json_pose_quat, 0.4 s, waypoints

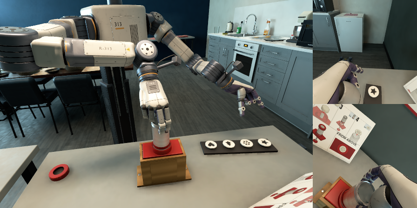R 553 -184 221, 0 0 -100, 89 -46 0, 46, tips 11 16 124, 25 76 125, 7 77 125, -10 43 56, -22 42 50. L 685 191 170, 59 -16 -80, -26 -97 0, 72, tips 15 12 123, 15 -106 124, 6 -43 74, -10 -40 66, -21 -39 60. Base. Camera 874 -459 509, -69 56 -46, 66 75 -6
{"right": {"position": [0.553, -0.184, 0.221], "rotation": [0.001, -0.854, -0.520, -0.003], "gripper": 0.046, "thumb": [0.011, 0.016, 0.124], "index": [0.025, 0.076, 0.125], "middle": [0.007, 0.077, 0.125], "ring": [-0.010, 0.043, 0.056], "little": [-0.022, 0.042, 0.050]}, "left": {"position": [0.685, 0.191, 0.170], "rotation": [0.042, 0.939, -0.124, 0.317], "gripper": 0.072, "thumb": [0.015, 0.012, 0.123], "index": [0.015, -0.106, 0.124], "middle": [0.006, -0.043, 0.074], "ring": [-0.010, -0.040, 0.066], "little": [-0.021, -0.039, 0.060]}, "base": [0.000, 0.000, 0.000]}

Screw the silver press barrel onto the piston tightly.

{"right": {"position": [0.553, -0.184, 0.218], "rotation": [0.001, -0.890, -0.456, 0.002], "gripper": 0.033, "thumb": [0.023, 0.043, 0.118], "index": [0.022, 0.064, 0.123], "middle": [0.006, 0.065, 0.122], "ring": [-0.010, 0.044, 0.056], "little": [-0.021, 0.041, 0.051]}, "left": {"position": [0.686, 0.190, 0.168], "rotation": [0.042, 0.940, -0.124, 0.316], "gripper": 0.071, "index": [0.016, -0.106, 0.124], "little": [-0.021, -0.040, 0.061]}, "base": [0.000, 0.000, -0.001]}
